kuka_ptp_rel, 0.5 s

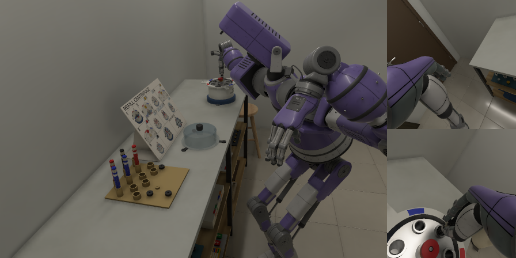R joints -7 57 107 66 13 -88 22, -22 -831 171, 1 -4 -100, -32 -95 3, 9, tips 15 33 124, 24 57 126, 6 58 125, -10 43 56. L joints 137 97 -55 129 90 -108 49, 330 400 340, 0 0 -100, -92 -39 0, 96, tips 15 12 123, 21 -106 124, 4 -106 125, -13 -107 122. Torso joints 368. Base. Camera 718 936 731, -25 -86 -45, -95 31 -7

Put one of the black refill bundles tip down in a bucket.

R: GRIP(12.7)
R: SET_thumb({thumb_x -2.8, thumb_y -19.1, thumb_z 6.0})
R: SET_index({index_x 1.5, index_y 11.8, index_z 4.0})
R: SET_middle({middle_x 0.7, middle_y 10.3, middle_z 3.3})
